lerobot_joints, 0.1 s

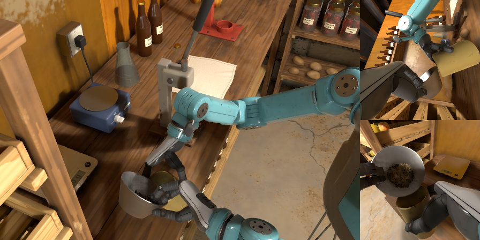R joints 43 37 -8 106 55 -91 66, 557 -254 94, 2 69 -73, 87 -37 -33, 71, tips 16 4 124, 21 90 125, 4 90 125. L joints 106 6 -109 83 -16 -22 75, 608 -175 173, 77 -37 -52, 7 86 -50, 0, tips 15 -38 123, 20 -50 125, 8 -53 125. Torso joints 267. Camera 703 201 826, -26 -65 -71, -93 36 1
{"right_j1.pos": 42.5, "right_j2.pos": 37.1, "right_j3.pos": -8.3, "right_j4.pos": 106.0, "right_j5.pos": 54.8, "right_j6.pos": -90.8, "right_j7.pos": 66.2, "right_grip.pos": 74, "right_thumb_x.pos": 15.8, "right_thumb_y.pos": 3.8, "right_thumb_z.pos": 124.2, "right_index_x.pos": 21.1, "right_index_y.pos": 89.8, "right_index_z.pos": 125.4, "right_middle_x.pos": 4.1, "right_middle_y.pos": 90.4, "right_middle_z.pos": 125.2, "left_j1.pos": 106.1, "left_j2.pos": 5.5, "left_j3.pos": -109.0, "left_j4.pos": 83.3, "left_j5.pos": -15.9, "left_j6.pos": -22.4, "left_j7.pos": 75.3, "left_grip.pos": 0, "left_thumb_x.pos": 14.7, "left_thumb_y.pos": -38.2, "left_thumb_z.pos": 123.5, "left_index_x.pos": 20.3, "left_index_y.pos": -49.6, "left_index_z.pos": 125.3, "left_middle_x.pos": 7.6, "left_middle_y.pos": -52.7, "left_middle_z.pos": 125.2, "t1.pos": 266.7}

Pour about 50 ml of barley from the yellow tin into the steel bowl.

{"right_j1.pos": 42.6, "right_j2.pos": 37.1, "right_j3.pos": -8.3, "right_j4.pos": 106.1, "right_j5.pos": 54.8, "right_j6.pos": -90.8, "right_j7.pos": 66.3, "right_grip.pos": 59, "right_thumb_x.pos": 18.3, "right_thumb_y.pos": 40.8, "right_thumb_z.pos": 118.4, "right_index_x.pos": 20.4, "right_index_y.pos": 66.2, "right_index_z.pos": 123.5, "right_middle_x.pos": 4.5, "right_middle_y.pos": 77.0, "right_middle_z.pos": 123.5, "left_j1.pos": 106.0, "left_j2.pos": 5.6, "left_j3.pos": -108.9, "left_j4.pos": 83.4, "left_j5.pos": -16.1, "left_j6.pos": -22.5, "left_j7.pos": 75.3, "left_grip.pos": 0, "left_thumb_x.pos": 19.3, "left_thumb_y.pos": -67.0, "left_thumb_z.pos": 109.0, "left_index_x.pos": 19.3, "left_index_y.pos": -31.1, "left_index_z.pos": 116.3, "left_middle_x.pos": 5.1, "left_middle_y.pos": -39.7, "left_middle_z.pos": 118.1, "t1.pos": 266.8}
